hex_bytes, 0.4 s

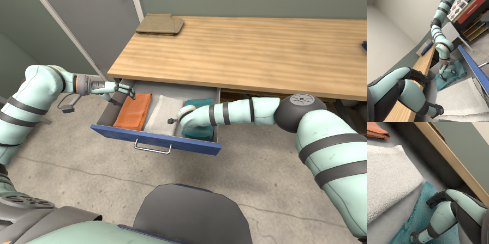R 8 546 327, 0 100 3, 20 -3 98, 66, tips 13 -2 104, 17 77 105, 4 77 105. L -240 359 302, 33 94 9, -91 34 -25, 53, tips 13 -6 105, 18 -72 105, 4 -72 105. Base. Head 12 46. Camera 1231, -5 87 49, 100 5 0

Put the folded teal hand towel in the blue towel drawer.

8027D18048008008000008027A67DF8108827F08008987F6800800800800800800565800800800800800800800800800800800800800800
